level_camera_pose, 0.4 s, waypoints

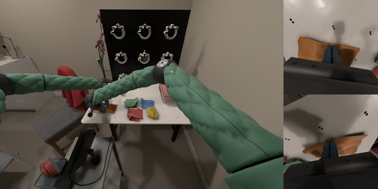R -318 621 598, 3 93 37, -100 0 9, 2. L -308 623 691, 0 100 -4, 100 -1 -9, 4. Base. Head 2 36. Camera 638, 0 60 80, 100 0 0
R420655399503593537400500509002 L423656423500600496600499491004 B500500500 E500500

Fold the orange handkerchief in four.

R420652400503593537400500509000 L423653423500600496600499491004
